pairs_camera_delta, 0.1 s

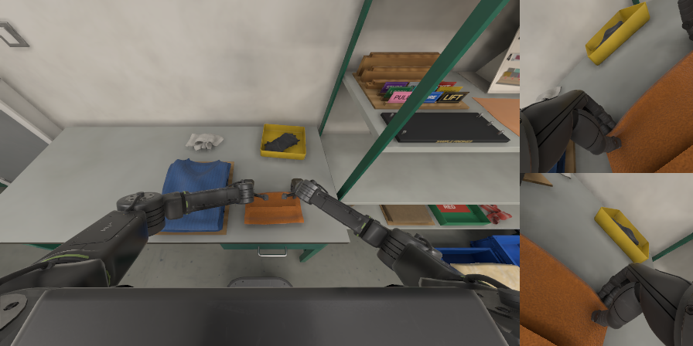R 156 90 803, 0 58 81, 0 -81 58, 17, tips 12 15 105, 18 47 106, 3 42 106, -10 39 103, -23 42 92. L -42 94 800, 0 59 81, 0 81 -59, 12, tips 12 -16 105, 18 -41 105, 3 -40 105, -11 -39 102, -24 -43 92. Base. Head 0 54. Camera 862, 0 -58 -81

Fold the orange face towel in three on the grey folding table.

R: position x=+1 y=+2 z=+3 rotation rx=+0.2 ry=+0.0 rz=+0.0 grip=-7 thumb thumb_x=+0 thumb_y=+2 thumb_z=+0 index index_x=+0 index_y=-7 index_z=-1 middle middle_x=+0 middle_y=-4 middle_z=+0 ring ring_x=+0 ring_y=-1 ring_z=+0 little little_x=+0 little_y=-2 little_z=+0 | L: position x=-1 y=+2 z=+3 rotation rx=+0.2 ry=-0.1 rz=+0.0 grip=-12 thumb thumb_x=+3 thumb_y=-32 thumb_z=-9 index index_x=-2 index_y=+12 index_z=-5 middle middle_x=+1 middle_y=+5 middle_z=-3 ring ring_x=+0 ring_y=+1 ring_z=+0 little little_x=+1 little_y=+4 little_z=+0 | base forward=+0 left=+0 turn_left=+0.0
